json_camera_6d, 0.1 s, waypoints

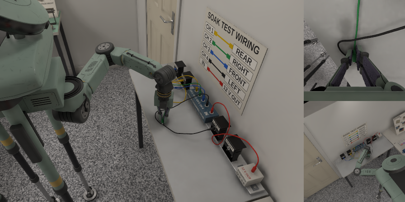R 54 80 1023, 1 75 66, 99 8 -10, 10. Base. Camera 756, -1 -75 -66
{"arm": {"position": [0.054, 0.080, 1.023], "rotation": [0.122, -0.656, 0.745, 0.992, 0.076, -0.096], "gripper": 0.010}, "base": [0.000, 0.000, 0.000]}

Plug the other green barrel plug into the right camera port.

{"arm": {"position": [0.054, 0.076, 1.012], "rotation": [0.133, -0.654, 0.744, 0.991, 0.085, -0.102], "gripper": 0.000}, "base": [0.000, 0.000, 0.000]}
